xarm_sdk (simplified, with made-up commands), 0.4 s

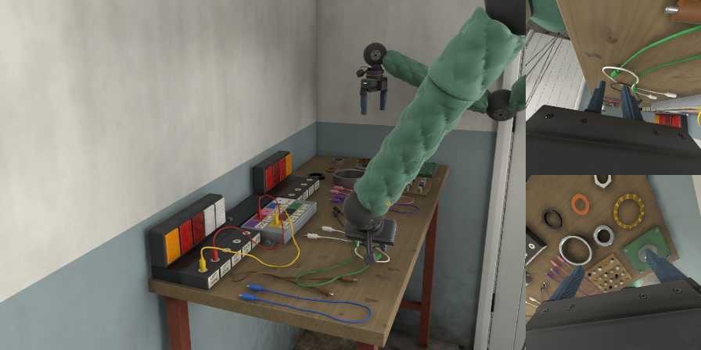R 887 5 254, 0 0 -100, 0 -100 0, 110. L 393 666 62, 28 -64 -71, 92 40 1, 28. Camera -274 1626 604, 71 -64 -30, -67 -74 -3
right.set_servo_cartesian([886.8, 5.2, 253.6, 179.8, 0.2, 0.0])
right.set_gripper_position(850)
left.set_servo_cartesian([392.7, 666.3, 61.5, 179.4, 44.4, 113.1])
left.set_gripper_position(218)

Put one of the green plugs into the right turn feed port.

right.set_servo_cartesian([887.2, 5.1, 255.6, 179.8, 0.1, 0.0])
left.set_servo_cartesian([395.2, 662.6, 50.9, 179.9, 45.1, 115.0])
